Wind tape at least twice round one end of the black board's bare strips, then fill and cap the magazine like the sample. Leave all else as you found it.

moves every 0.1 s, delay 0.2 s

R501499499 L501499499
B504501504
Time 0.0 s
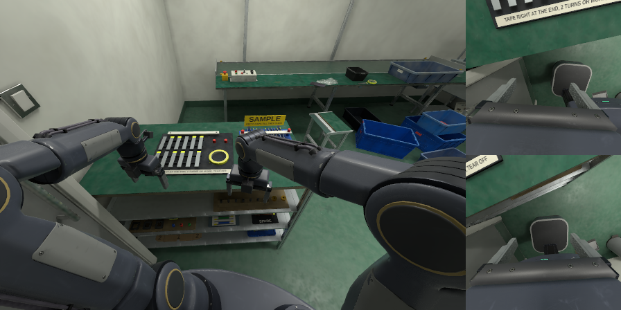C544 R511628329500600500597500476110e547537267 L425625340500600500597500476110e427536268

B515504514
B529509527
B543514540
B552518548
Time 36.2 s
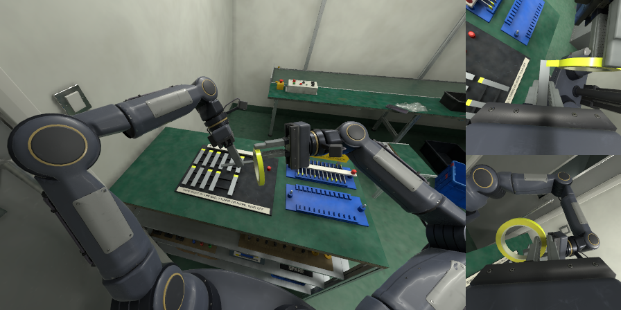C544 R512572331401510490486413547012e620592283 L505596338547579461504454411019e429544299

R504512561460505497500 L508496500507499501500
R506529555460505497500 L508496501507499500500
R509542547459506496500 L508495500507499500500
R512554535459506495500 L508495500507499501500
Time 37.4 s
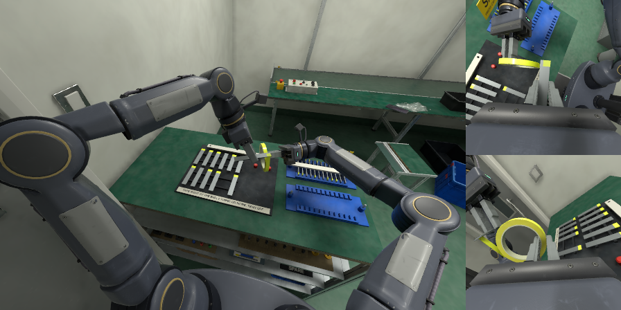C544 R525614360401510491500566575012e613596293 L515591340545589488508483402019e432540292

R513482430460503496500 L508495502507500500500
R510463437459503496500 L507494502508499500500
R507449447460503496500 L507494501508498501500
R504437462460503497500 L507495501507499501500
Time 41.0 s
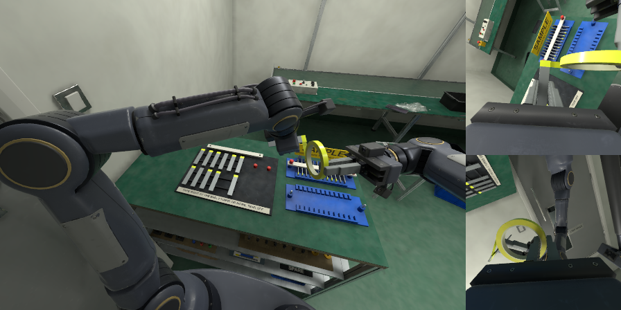C544 R550575315401510492504467406012e597544245 L539579345538577552513551415019e442537289

R501511484553494504500e501501491
R502515480554493505500
R504518477553493505500
R504520476554494505500
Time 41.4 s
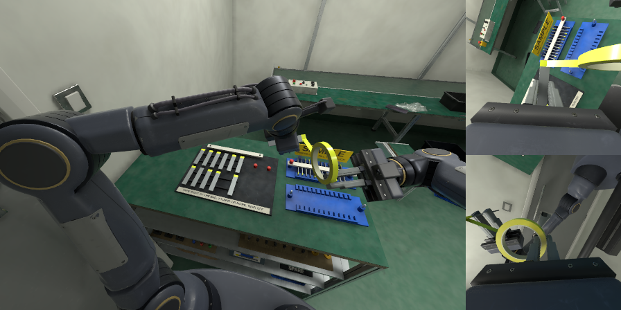C544 R551578307401511491513550414012e596543241 L539579346538576552513551415019e442537289

R503521478555494504500
R502521482554493504500
R502520485552494504500
R502515486535496503500
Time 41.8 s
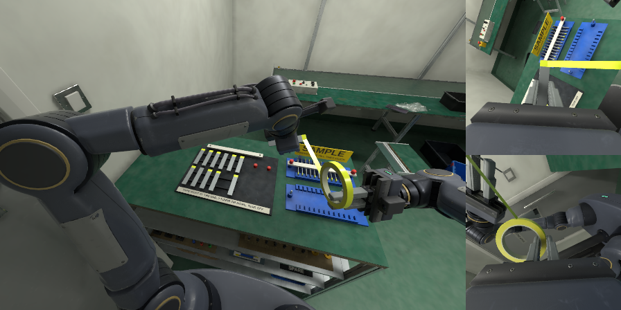C544 R553586299401510492512595472012e595543237 L539579345538577552513551415019e442537289

R502508485517498501500
R500503489
hold
hold
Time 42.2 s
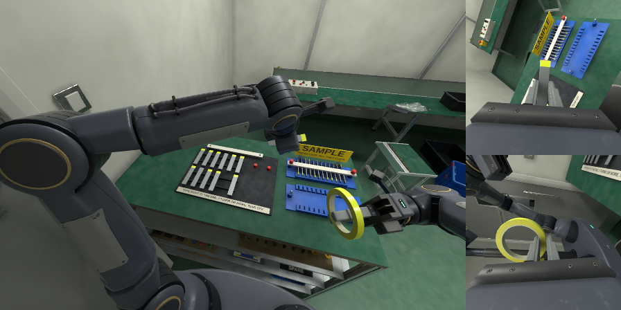C544 R554592293401510491508597522012e595543235 L538579346538577552514551415019e442537289

hold
hold
hold
hold
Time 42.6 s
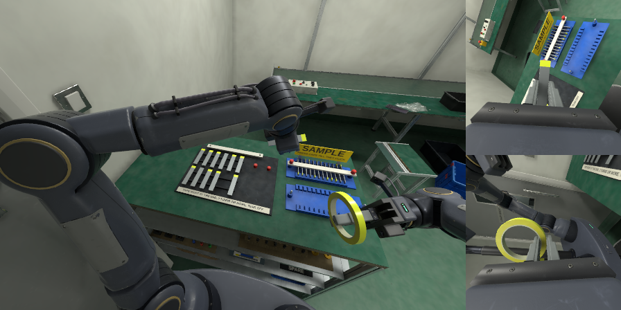C544 R554593292401510491508597525012e595542235 L538579346538577552514551415019e442537289

hold
R498500502510499501500 L491509502497496499500
R498501505521498502500 L483520505494490497500
R498502509533496503500 L473534509490484495500
R498503512541496504500e518511503 L466543511487480494500
R498503514548495504500e521514503 L461549513486477494500
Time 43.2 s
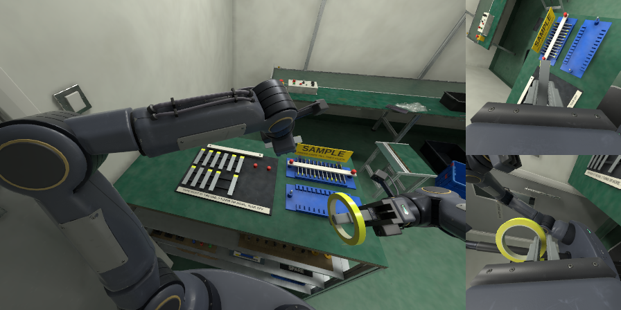C544 R554593293401510491506592538012e596543236 L535583347536578551520547414019e441537288

R498503513549495504500 L460550513486476494500
R498503513549495504500 L461550513487475494500
R498504514550495505500 L459551514487474494500
R498504514550495505500 L460551514488474495500
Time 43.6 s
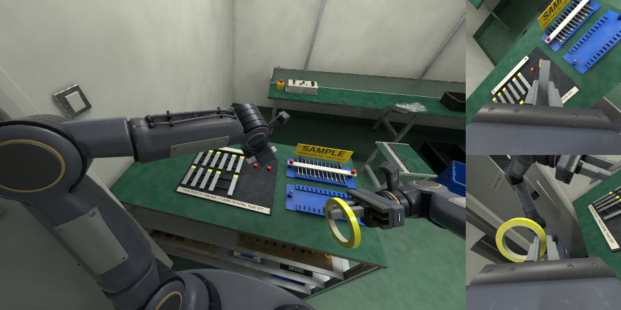C544 R554595298401511490497552585012e603548237 L521602352528584546549529418019e438537288

R498504514550495505500 L460551513488473495500
R498503514550495505500 L460551513489473496500
R498503514549495504500 L462548513491474497500
R498503513549495504500 L467543511493477498500
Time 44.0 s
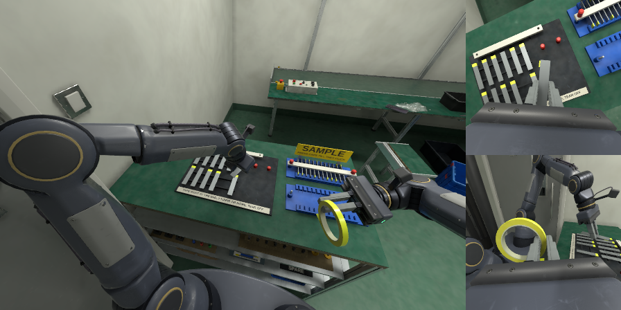C544 R553596304401510490490493599012e612556240 L507621358520589540575512435019e438538291

R497504513550495505500e527537506 L473539508494481498500
R497504513549495505500e535555506 L482529505496488499500
R498503513546495504500e536569508 L491520502498494499500
R500501510537497503500e528566509 L496516500
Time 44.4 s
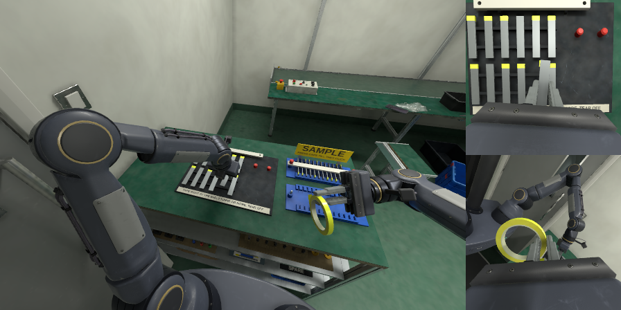C544 R553598310401510490486423563012e622568242 L491642363510594533595501467019e440541299

R499501507526498503500e517552509 L497516500500499500500
R499500503513499502500e508529506 L497515500
L499515499500499500510
L500508499500500500508
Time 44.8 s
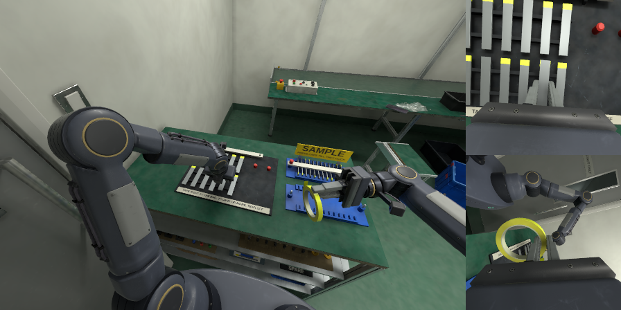C544 R552599315401511491488402517012e633593245 L489650364509594532596500473019e442543303

L500503499
hold
L499498500
L499489500
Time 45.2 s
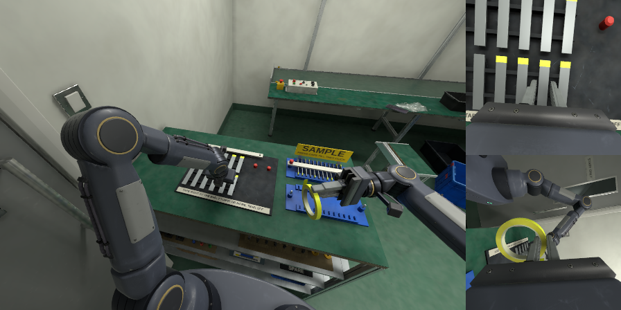C544 R552600315401510491489401510012e634596246 L489655364509594532596500473027e444544306

R499499499501500500500 L499480503
L498480516
L497485533
L497493548501500500500
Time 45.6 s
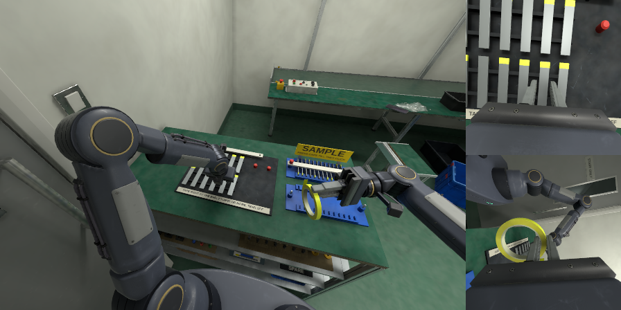C544 R552600315401510491489401510012e634596246 L489652364509594532596500473027e442543304

L497497554e501521530
L497500550
L497500543
L498499528501500499500
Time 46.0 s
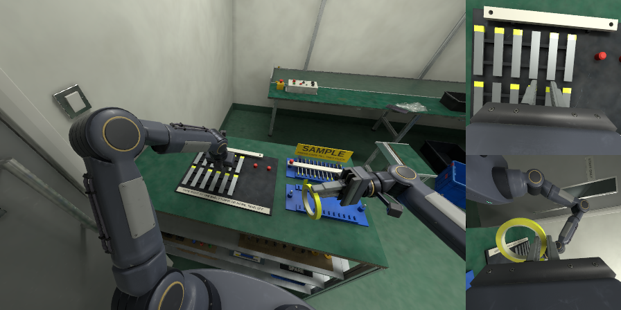C544 R552600315401510491489401509012e634596246 L488647382509594532596500473027e442549311

L499498518
L499499509
L499499506
hold
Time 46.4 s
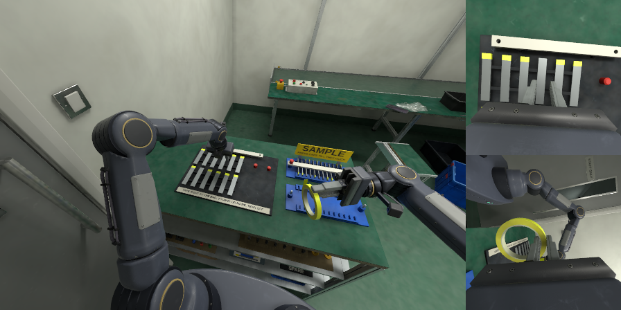C544 R552599315401510491489401509012e634596246 L487647395509594533596500473027e442555319

L499499501
hold
hold
hold
L498507500
